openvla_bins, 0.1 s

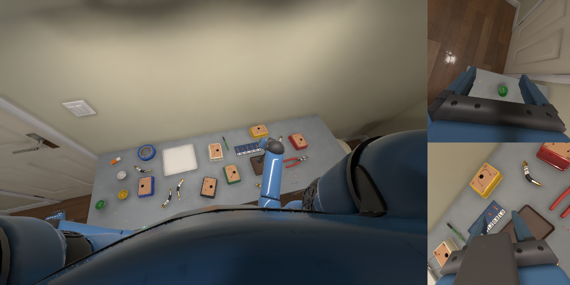R 306 13 887, 14 -7 99, 90 42 -10, 56. L -656 360 642, -57 33 75, -27 -94 21, 94. Base. Head -11 60. Camera 910, 0 -50 -87

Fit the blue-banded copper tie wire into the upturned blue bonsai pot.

140 131 126 131 131 153 152 128 128 128 128 128 128 255 128 128 128 128 128
